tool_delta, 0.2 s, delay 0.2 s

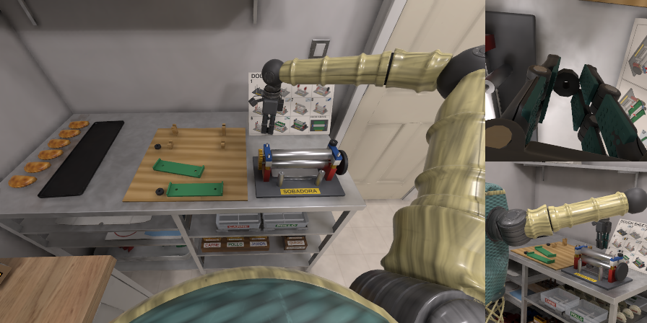R 108 499 698, 0 100 1, 19 -1 98, 25. Base. Head -19 45. Camera 1492, 0 71 70, 100 0 0

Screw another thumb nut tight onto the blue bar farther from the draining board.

R400447461501500433492
